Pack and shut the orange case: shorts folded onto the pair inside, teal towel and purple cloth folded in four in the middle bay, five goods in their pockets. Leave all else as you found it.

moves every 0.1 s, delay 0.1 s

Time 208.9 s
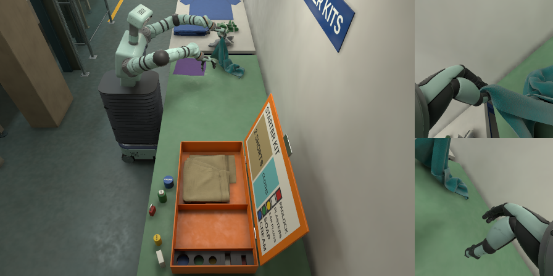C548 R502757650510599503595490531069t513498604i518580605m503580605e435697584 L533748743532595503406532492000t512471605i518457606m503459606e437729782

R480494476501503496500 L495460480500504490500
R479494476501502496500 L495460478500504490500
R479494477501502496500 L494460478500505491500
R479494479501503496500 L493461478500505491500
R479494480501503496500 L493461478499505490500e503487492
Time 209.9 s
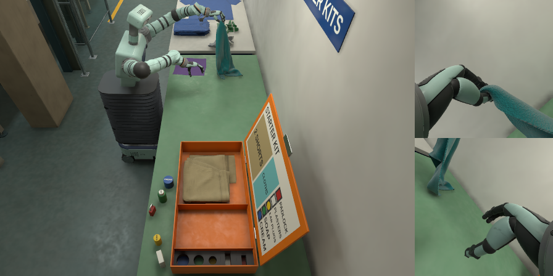C548 R483752628526596506594473521069t513498604i518580605m503580605e411700559 L530707721561579495421562506000t512471605i518458606m503459606e438717776

R487496490500501495500 L493464487498503493500
R488496491500501495500 L493466488499503493500
R488496493501501495500 L493467489499502494500
R489497494501501496500 L493469490499502494500
R491497496501501496500e491501496 L493471490499502494500
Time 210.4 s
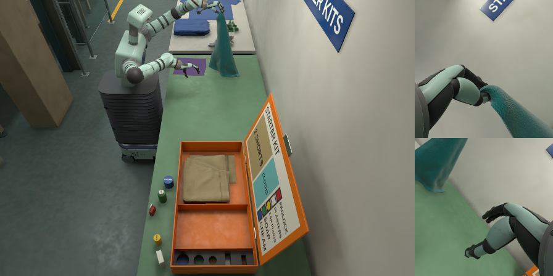C548 R476750623536593507591463518069t513498604i518580605m503580605e402705552 L527686713571570490431572509000t512471605i518458606m503459606e440711770

R493497500501500497500e493487504 L494473492499502495500
R493497498500500497500e489474509 L494476493500502496500
R495497496e490479508 L495485497500501497500
R497497497500501500500e496491504 L497494500
hold
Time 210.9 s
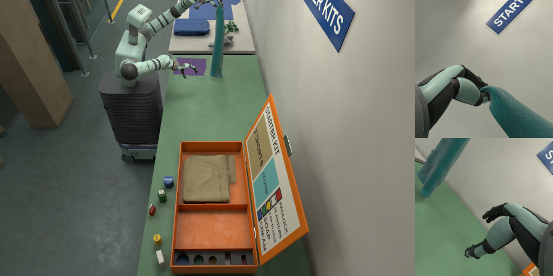C548 R473750621541591508589458517069t513498604i518580605m503580605e396699553 L524675709575564488436576510000t512471605i518458606m503459606e440706766

hold
hold
hold
hold
L497498502
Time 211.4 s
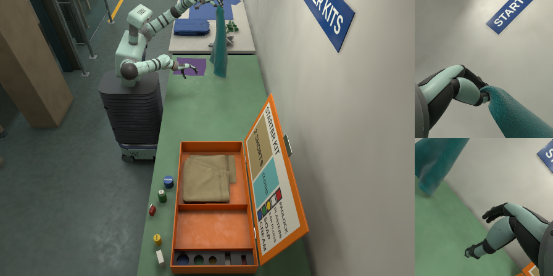C548 R474750621541591508589458517069t513498604i518580605m503580605e395699553 L525675709576564488436577510000t512471605i518458606m503459606e440707766

hold
hold
L499499501
hold
L498498501
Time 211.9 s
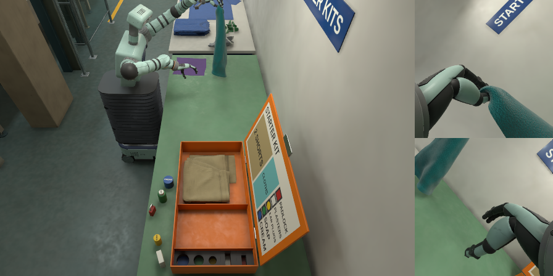C548 R474750621541591508589458517069t513498604i518580605m503580605e395698553 L525675710576564488436577510000t512471605i518458606m503459606e440707767

B500498500
B500492500
B500484500
B500475500
B500467500
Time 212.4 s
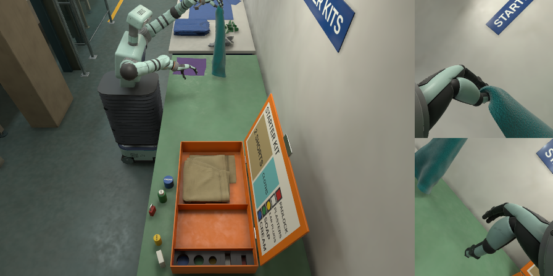C548 R474749619541591507589459517069t513498604i518580605m503580605e395698550 L525675708576564487436577510000t512471605i518458606m503459606e440707763

B500460500
B500454500
B500448500
B500443499
B501438499
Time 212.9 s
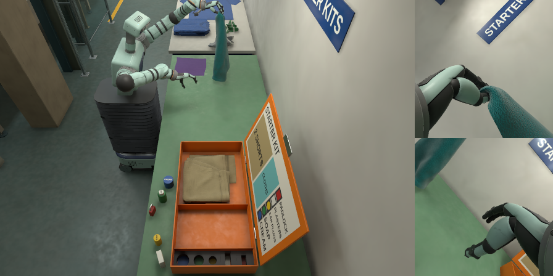C548 R474749591541591507589458517069t513498604i518580605m503580605e395698527 L525675680576564488436577510000t512471605i518458606m503459606e440707740

B501435500
B500433500
B500432500
B500431500
B500431500
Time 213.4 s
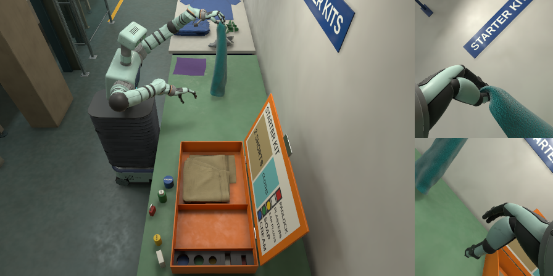C548 R474750554541591507589458517069t513498604i518580605m503580605e396699490 L525675642576564488436577510000t512471605i518458606m503459606e441707703

B500433499
R499499500 B500436499
B500440500
B500444500
B500450500
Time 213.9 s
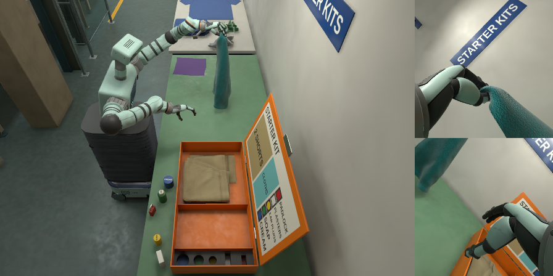C548 R474750517541591508589458516069t513498604i518580605m503580605e396698453 L525675605576564488436576511000t512471605i518458606m503459606e441707667

B501455500
B501462500
B500470500
B500477500
B500485500
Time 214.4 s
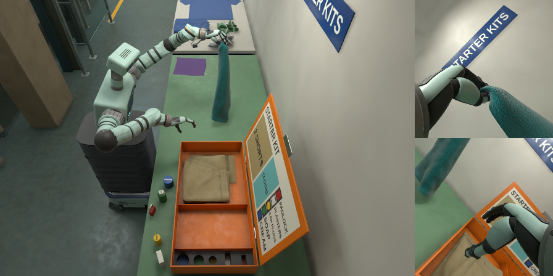C548 R475750497541591508589458516069t513498604i518580605m503580605e396698430 L526675585575564488436576511000t512471605i518458606m503459606e441707644

hold
hold
hold
hold
hold
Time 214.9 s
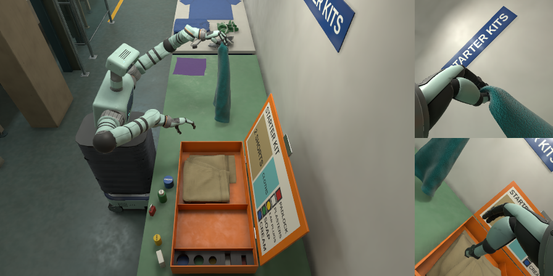C548 R474750494541591507589459517069t513498604i518580605m503580605e396698426 L526675583575564487436577510000t512471605i518458606m503459606e441707640

hold
hold
hold
hold
hold
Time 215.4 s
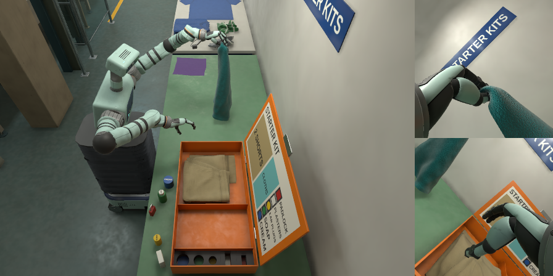C548 R474750493541591507589458517069t513498604i518580605m503580605e396698426 L526675582576564488436577511000t512471605i518458606m503459606e441707640

hold
hold
hold
hold
hold
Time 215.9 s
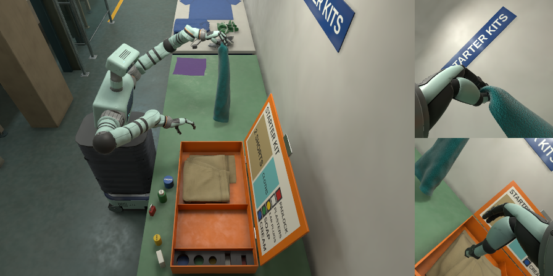C548 R474750494541591507589458517069t513498604i518580605m503580605e396698426 L526675582576564488436577511000t512471605i518458606m503459606e441707640

hold
hold
hold
hold
hold
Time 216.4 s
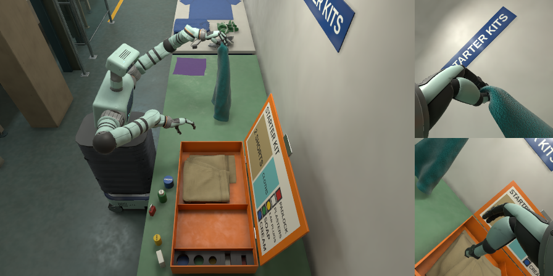C548 R474750494541591507589458517069t513498604i518580605m503580605e396698426 L526675582576564488436577511000t512471605i518458606m503459606e441707640

hold
hold
hold
hold
hold
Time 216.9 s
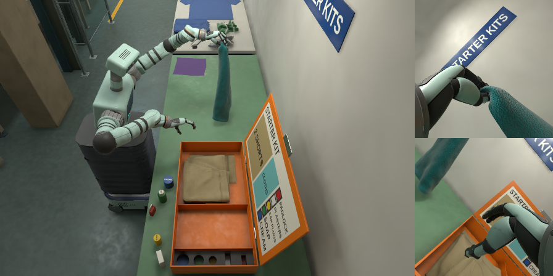C548 R474750494541591507589458517069t513498604i518580605m503580605e396698426 L526675582576564488436577511000t512470605i518458606m503459606e441707640

hold
hold
hold
hold
hold
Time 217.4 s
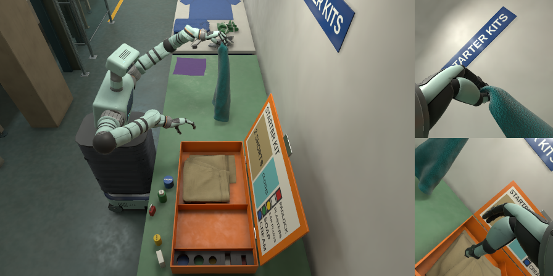C548 R474750494541591507589458517069t513498604i518580605m503580605e396698426 L526675582576564488436577511000t512470605i518458606m503459606e441707640

hold
hold
hold
hold
hold
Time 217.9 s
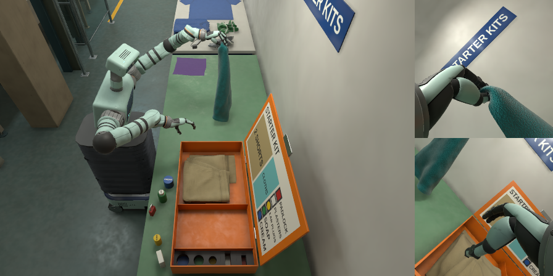C548 R474750494541591507589458517069t513498604i518580605m503580605e396698426 L526675582576564488436577511000t512470605i518458606m503459606e441707640

hold
hold
hold
hold
hold
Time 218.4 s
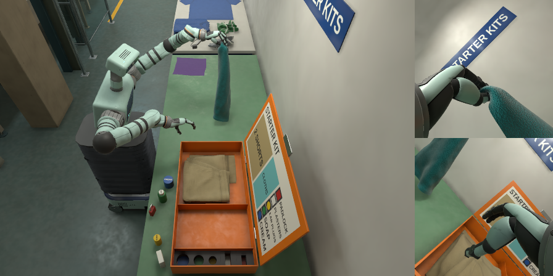C548 R474750494541591507589458517069t513498604i518580605m503580605e396698426 L526675582576564488436577511000t512470605i518458606m503459606e441707640

hold
hold
hold
hold
hold
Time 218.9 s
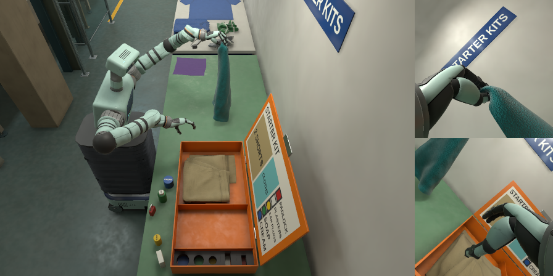C548 R474750494541591507589458517069t513498604i518580605m503580605e396698426 L526675582576564488436577511000t512470605i518458606m503459606e441707640

hold
hold
hold
hold
hold
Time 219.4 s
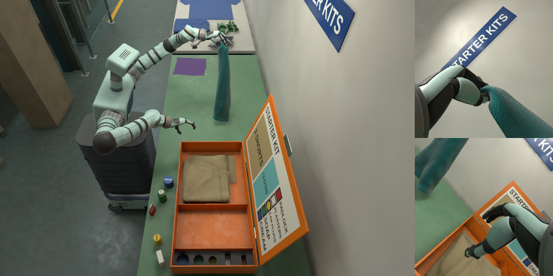C548 R474750494541591507589458517069t513498604i518580605m503580605e396698426 L526675582576564488436577511000t512470605i518458606m503459606e441707640

hold
hold
hold
hold
hold
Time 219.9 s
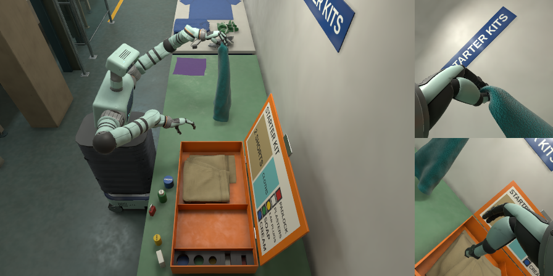C548 R474750494541591507589458517069t513498604i518580605m503580605e396698426 L526675582576564488436577511000t512470605i518458606m503459606e441707640

hold
hold
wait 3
L497497499497498500500
L496496498495496500500
L496496498494495500500
